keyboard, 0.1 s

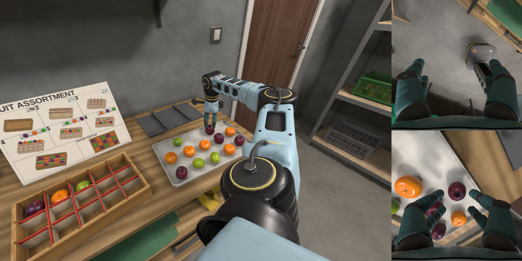R 73 469 674, 2 99 11, 14 -12 98, 44, tips 18 -30 132, 19 30 131, -19 30 131, -19 -30 131. L -417 259 -302, 0 100 0, 46 0 89, 112, tips 19 66 131, 19 -66 131, -19 -66 131, -19 66 131. Base. Head -62 38. Camera 556, 0 61 79, 100 0 0

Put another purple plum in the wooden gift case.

R> f9 w1
